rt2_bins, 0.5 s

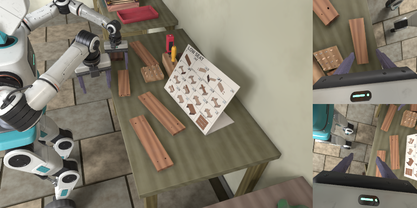R 380 -244 326, 0 26 -97, 100 0 1, 90. L 551 157 108, -1 -2 -100, -98 20 1, 86. Base. Camera 337 -1068 998, 25 67 -70, 94 -35 0

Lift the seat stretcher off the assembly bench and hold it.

0 128 128 128 128 128 128 76 138 107 105 132 127 123 84 128 128 128
